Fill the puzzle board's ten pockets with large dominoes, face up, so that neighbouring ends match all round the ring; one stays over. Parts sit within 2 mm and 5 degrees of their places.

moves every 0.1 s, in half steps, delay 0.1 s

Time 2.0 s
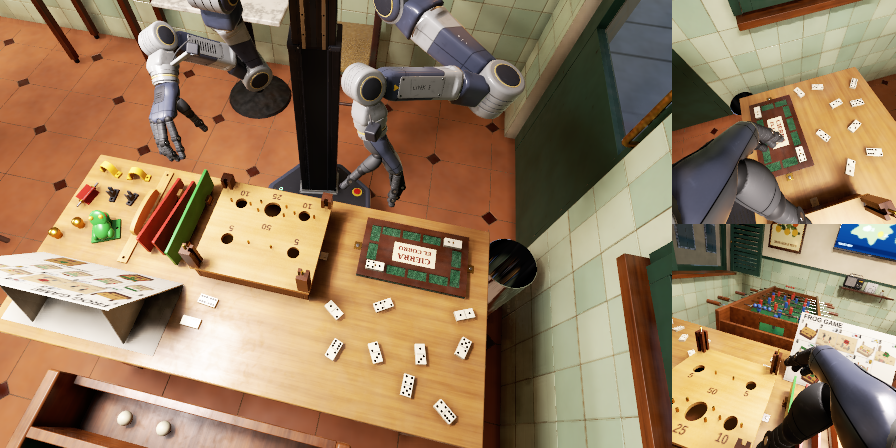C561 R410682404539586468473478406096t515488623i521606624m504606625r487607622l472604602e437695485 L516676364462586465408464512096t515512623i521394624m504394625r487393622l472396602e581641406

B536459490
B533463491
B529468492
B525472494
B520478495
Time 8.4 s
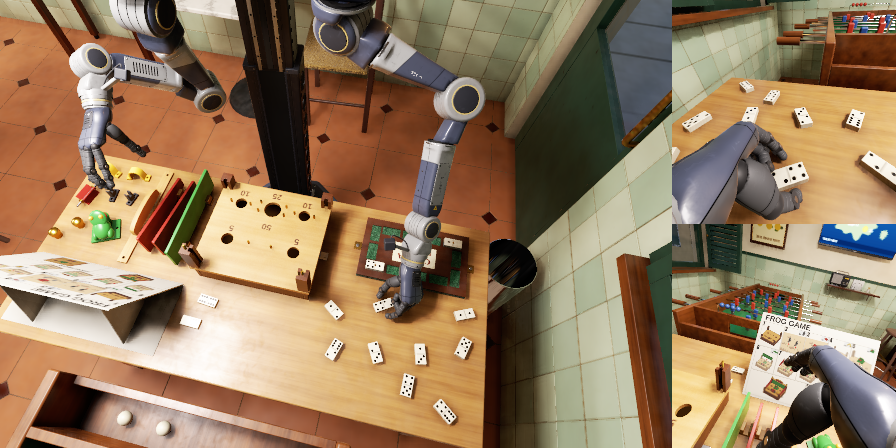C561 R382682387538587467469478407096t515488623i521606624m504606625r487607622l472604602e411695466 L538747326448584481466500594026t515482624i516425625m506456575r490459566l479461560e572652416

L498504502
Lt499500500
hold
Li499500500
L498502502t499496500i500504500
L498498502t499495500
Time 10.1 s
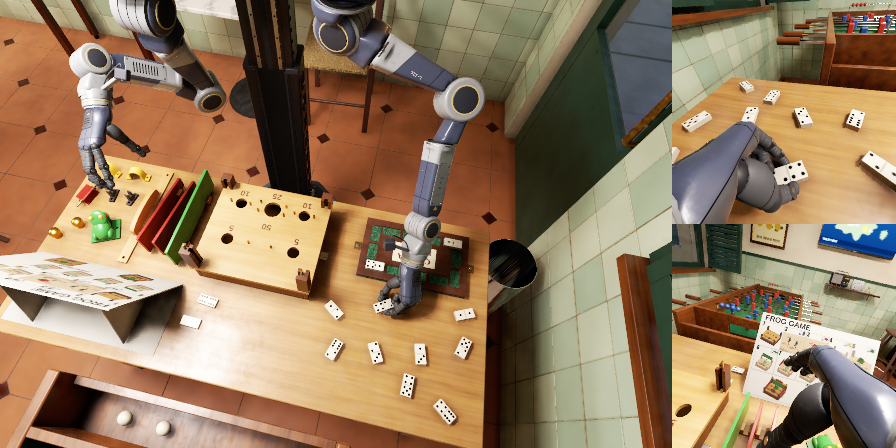C561 R382682387538587467469478407096t515488623i521606624m504606625r487607622l472604602e411695466 L538746326449584481466500594010t515472625i515437626m506456573r490459565l479461559e572652416

L500488502t502481494i503518494m500500497r500500497l501500497
L500472502m500500497r500500497
L501460504500494500500m500500497r500500497l500500498
L503456509500482498500m500500497r500500497l500500498
L506460513500472498500
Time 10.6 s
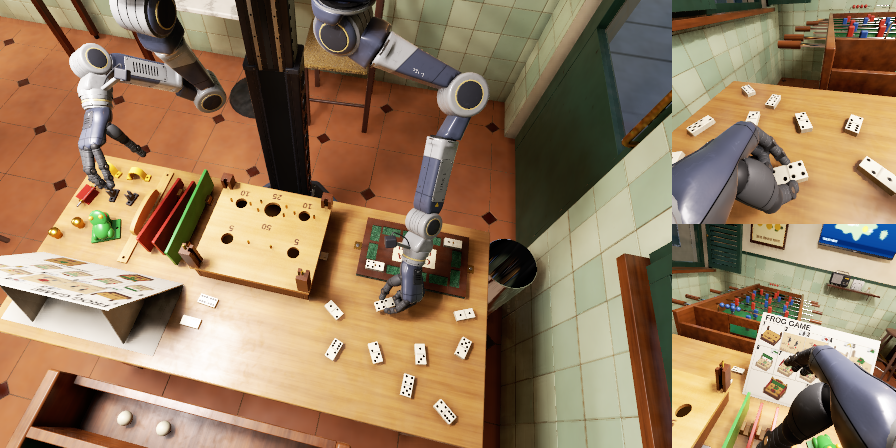C561 R382682387538587467469478407096t515488623i521606624m504606625r487607622l472604602e411695466 L539740327449584479462500593009t515471624i516437626m507456569r491460561l479461555e574650421

L508472515500466500500m500500497r500499497l500499498
L510482516500464500500e476568569
L508488513500462498500t502482495m500500497l500499498e466570559
L508492512500462498500r499499498e457570550
L508494513500462500500
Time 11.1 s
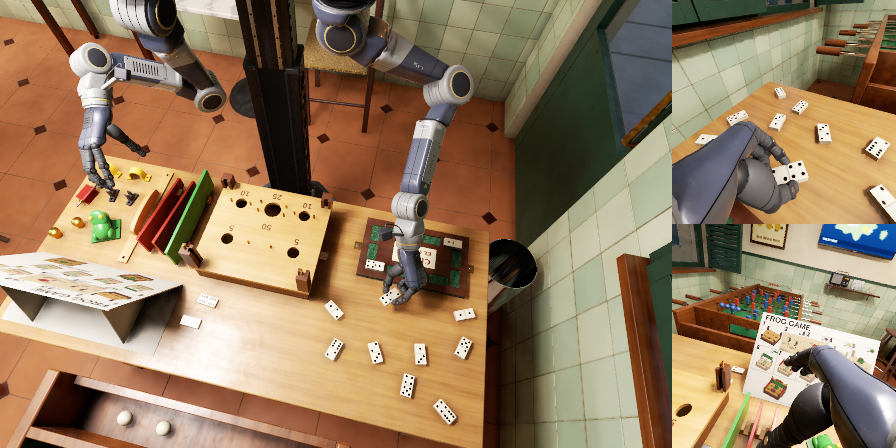C561 R382682387538587467469478407096t515488623i521606624m504606625r487607622l472604602e411696466 L542735330460584465434500575009t515471624i516437626m507456564r491459557l479460552e568667439

L510496514500462500500m500499499r499499499l500499499
L508496513500462498500
L508498513502462498500
L508500513502462500500e453540504
L508500513500462500500e456534499
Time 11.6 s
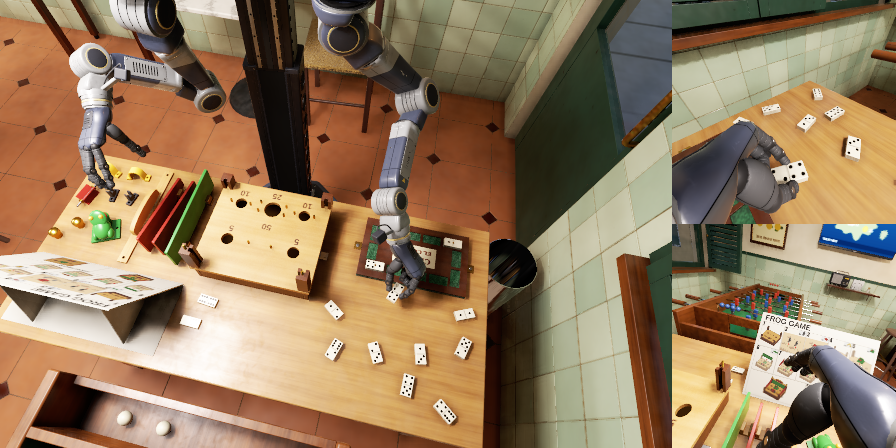C561 R382682387538587467469478407096t515488623i521606624m504606625r487607622l472604602e411695466 L545734332475585454411500546010t515471624i516437626m507455563r490458556l478458551e553682444

L508498513500462498500e456532495
L506498513502464498500e457530489
L506500513502464500500e460526483
L508500512500462500500e463522480
L508498512500462498500e465518476
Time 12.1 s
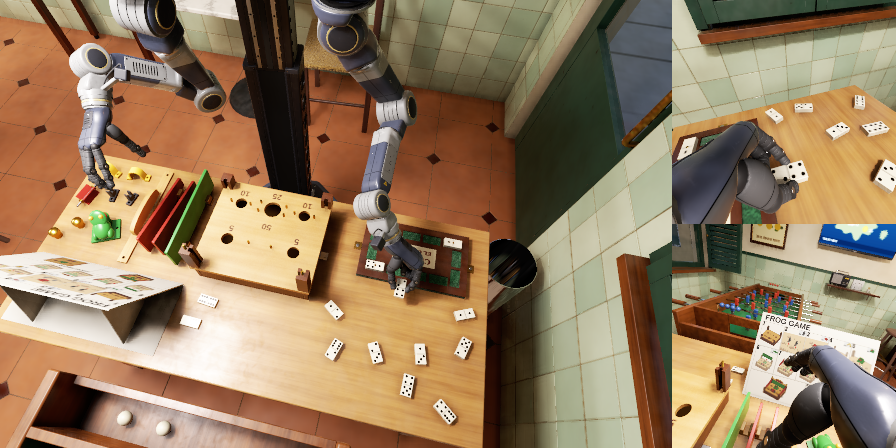C561 R382682387538587467469478407096t515488623i521606624m504606625r487607622l472604602e411695466 L548734335493586449401499513010t515471624i516437626m507455563r490458556l478458551e542689441

L508498512502462498500e470514471
L508500512502462500500e479510466
L508500512500462500500e486506465
L508498512500462500500e492500462
L508498512502462500500e497496459
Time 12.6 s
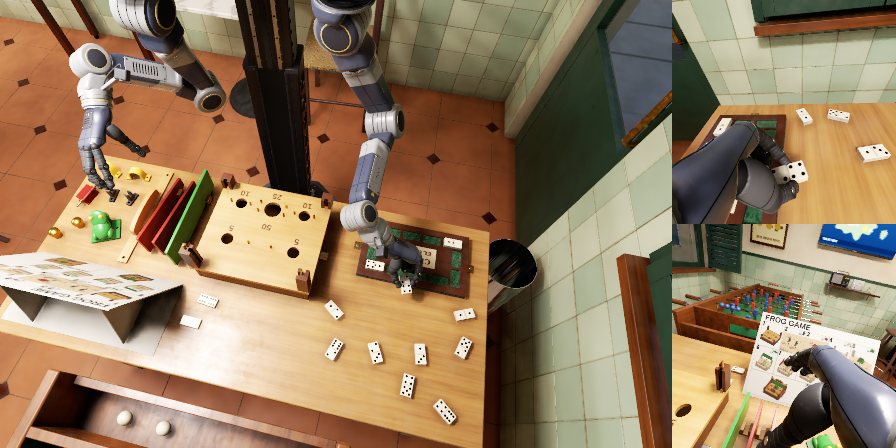C561 R382682387538586467469478407096t515488623i521606624m504606625r487607622l472604602e411695466 L551734338510586450402500480010t515471624i516437626m507455563r490458556l478458551e537692434

L509498510502462500500t504482495r500499500e499494455
L509498510500464500500e501492456
L511498510500464500500
L511498510502462500500
L509498510502462500500
